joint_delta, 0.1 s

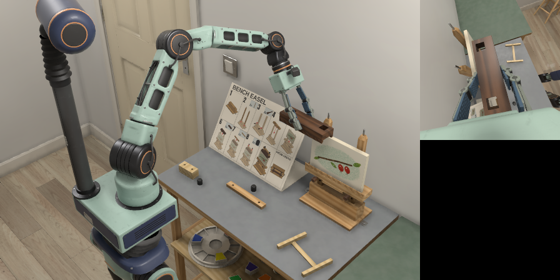R joints -19 38 -37 77 -14 66 -93, 588 -199 371, -3 -57 -82, -100 5 0, 56. Torso joints 437. Base. Camera -600 -1084 1350, 53 61 -58, 74 -68 -4

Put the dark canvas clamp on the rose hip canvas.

R560508509444502510441490 B500500500
